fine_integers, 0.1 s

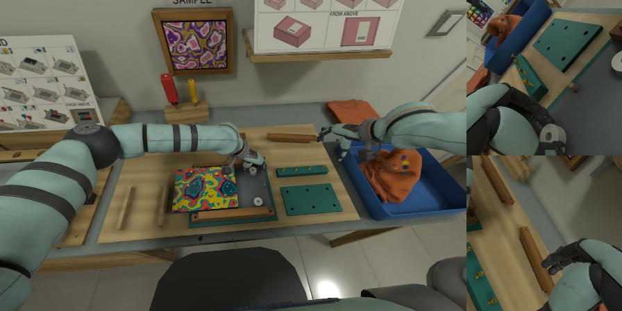R 422 -330 169, 0 0 -100, 94 34 0, 70, tips 13 -2 105, 17 81 106, 4 80 105. L 432 -110 46, 3 0 -100, 0 100 0, 20, tips 14 -23 104, 17 -55 105, 4 -56 105. Base. Camera 125 -9 579, 58 -5 -81, -8 -100 1
42153,-32999,16901,18083,25636,9,7035,1270,-246,10474,1745,8070,10563,358,8029,10497,43192,-10957,4577,5,31145,61,2016,1371,-2267,10421,1749,-5487,10469,365,-5599,10542,0,0,0

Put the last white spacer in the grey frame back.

42142,-32986,16910,18080,25630,-1,6985,1276,-242,10477,1820,7979,10562,361,8049,10497,43221,-10945,4193,7,31136,62,459,1424,-2979,10245,1720,-5069,10365,381,-5237,10434,0,15,2
